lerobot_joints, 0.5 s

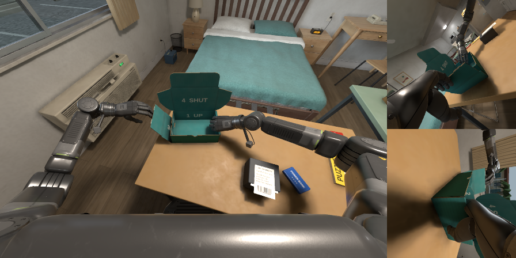R joints 57 50 -83 97 87 -25 -79, 493 -130 829, 60 11 -79, -17 99 1, 5, tips 12 40 123, 21 61 124, 4 59 124, -12 59 121, -27 58 109. L joints 27 40 -14 80 106 -76 -83, 487 242 907, 23 -46 -86, -11 86 -50, 59, tips 15 -10 124, 21 -84 125, 4 -83 126, -12 -85 121, -27 -87 109. Torso joints 329. Base. Head 0 54. Camera 71 1 1410, 57 0 -82, 0 -100 0
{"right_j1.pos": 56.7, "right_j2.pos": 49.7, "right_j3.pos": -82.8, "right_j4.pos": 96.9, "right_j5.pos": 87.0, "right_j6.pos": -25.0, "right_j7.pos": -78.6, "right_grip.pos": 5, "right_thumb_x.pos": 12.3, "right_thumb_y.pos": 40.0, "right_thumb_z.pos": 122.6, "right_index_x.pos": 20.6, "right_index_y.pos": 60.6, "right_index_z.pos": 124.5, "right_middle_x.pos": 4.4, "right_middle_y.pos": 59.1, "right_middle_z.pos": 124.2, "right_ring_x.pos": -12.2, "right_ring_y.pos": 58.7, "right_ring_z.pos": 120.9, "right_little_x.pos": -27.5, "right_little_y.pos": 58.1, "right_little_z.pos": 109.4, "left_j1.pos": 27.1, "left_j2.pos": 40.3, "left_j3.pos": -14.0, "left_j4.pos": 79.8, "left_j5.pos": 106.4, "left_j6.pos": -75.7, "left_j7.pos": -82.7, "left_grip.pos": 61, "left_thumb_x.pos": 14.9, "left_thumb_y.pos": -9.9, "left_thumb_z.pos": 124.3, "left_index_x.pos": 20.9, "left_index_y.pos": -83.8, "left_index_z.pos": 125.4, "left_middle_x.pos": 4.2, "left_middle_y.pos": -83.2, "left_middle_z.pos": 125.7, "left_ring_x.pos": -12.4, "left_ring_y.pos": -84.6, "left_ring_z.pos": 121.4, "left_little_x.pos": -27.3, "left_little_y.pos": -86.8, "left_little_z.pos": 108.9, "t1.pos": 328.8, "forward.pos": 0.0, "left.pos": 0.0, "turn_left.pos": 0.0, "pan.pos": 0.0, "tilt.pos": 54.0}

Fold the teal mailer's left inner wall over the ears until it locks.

{"right_j1.pos": 56.1, "right_j2.pos": 49.3, "right_j3.pos": -83.2, "right_j4.pos": 96.4, "right_j5.pos": 86.5, "right_j6.pos": -24.4, "right_j7.pos": -79.2, "right_grip.pos": 0, "right_thumb_x.pos": 14.5, "right_thumb_y.pos": 51.4, "right_thumb_z.pos": 118.5, "right_index_x.pos": 20.9, "right_index_y.pos": 55.2, "right_index_z.pos": 122.6, "right_middle_x.pos": 4.7, "right_middle_y.pos": 54.8, "right_middle_z.pos": 122.5, "right_ring_x.pos": -12.2, "right_ring_y.pos": 58.2, "right_ring_z.pos": 120.7, "right_little_x.pos": -27.4, "right_little_y.pos": 58.0, "right_little_z.pos": 109.4, "left_j1.pos": 29.3, "left_j2.pos": 36.3, "left_j3.pos": -18.4, "left_j4.pos": 89.6, "left_j5.pos": 99.9, "left_j6.pos": -69.5, "left_j7.pos": -70.7, "left_grip.pos": 64, "left_thumb_x.pos": 15.0, "left_thumb_y.pos": -9.4, "left_thumb_z.pos": 124.3, "left_index_x.pos": 20.8, "left_index_y.pos": -84.2, "left_index_z.pos": 125.4, "left_middle_x.pos": 4.2, "left_middle_y.pos": -85.2, "left_middle_z.pos": 124.7, "left_ring_x.pos": -12.4, "left_ring_y.pos": -85.0, "left_ring_z.pos": 121.4, "left_little_x.pos": -27.3, "left_little_y.pos": -86.9, "left_little_z.pos": 108.9, "t1.pos": 328.4, "forward.pos": 0.0, "left.pos": -0.1, "turn_left.pos": 0.0, "pan.pos": 0.0, "tilt.pos": 54.0}
